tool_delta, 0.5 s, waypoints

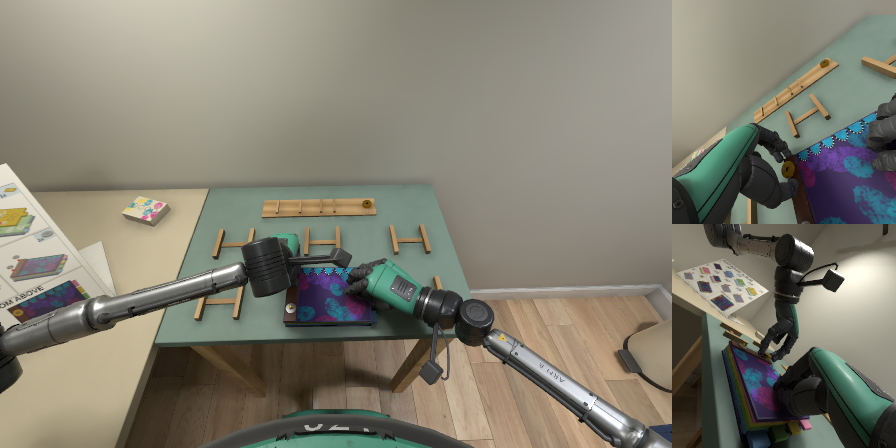R 34 527 264, -55 76 35, -65 -65 39, 0, tips 14 49 122, 23 53 126, 3 51 126, -13 47 122, -27 49 109. L -89 516 301, 0 100 0, 11 0 -99, 31, tips 15 -23 124, 23 -69 126, 6 -70 125, -10 -40 66, -21 -39 60. Base. Head 0 48. Camera 565, 0 77 64, 100 0 0

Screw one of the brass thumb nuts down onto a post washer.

R500493506502501501500t502499501i498491497m501495498r500500500l500500500 L499501503500500501483t500494500i500509500m500509500r500500500l501500499 B500500500 E499500
